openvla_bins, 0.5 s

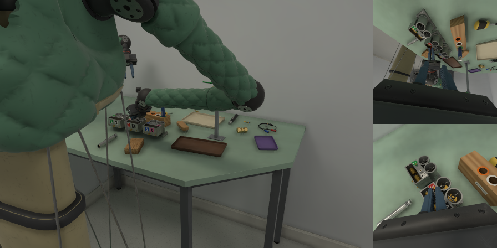R -271 -37 1518, -43 40 81, 80 -26 55, 6. L -311 -262 1606, 22 94 -27, 95 -14 28, 30. Base. Camera 658, -1 -92 -40

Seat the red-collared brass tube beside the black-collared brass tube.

128 130 129 72 146 89 10 128 128 128 128 128 128 71 128 128 128
